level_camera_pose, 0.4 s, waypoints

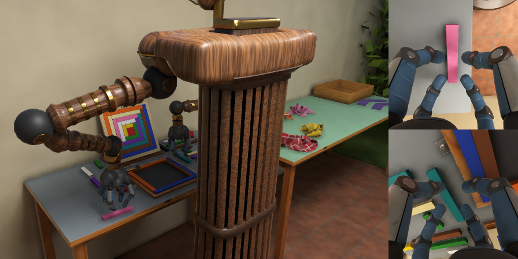R -71 851 1818, 7 100 6, -85 3 53, 47, tips 0 -33 179, 34 0 179, 0 34 179, -34 0 179. L -332 853 1279, 0 100 0, 99 0 -17, 47, tips 0 34 179, 34 0 179, 0 -33 179, -34 0 179. Base. Camera 1715, 1 36 93, 100 -1 0
R482713705507600506415503553047t500500500i500500500m500500500r500500500 L417713570500600500599500483047t500500500i500500500m500500500r500500500 B500500500

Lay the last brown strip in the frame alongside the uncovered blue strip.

R484713726504600504445499583048r501500500 Lm500501500
